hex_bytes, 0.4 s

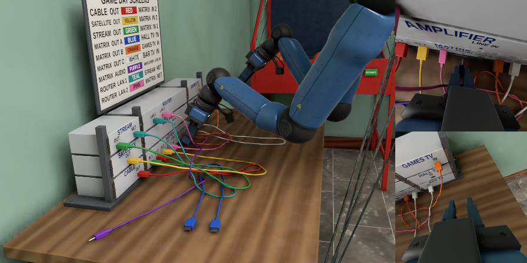R 154 274 1495, -60 73 32, 47 0 88, 27. L -56 406 1214, -48 86 15, 31 0 95, 11. Base. Camera 446, -2 30 95, 100 6 0

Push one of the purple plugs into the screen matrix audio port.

800800800800800800B6F8977E584D8057E47E3FFF800800800
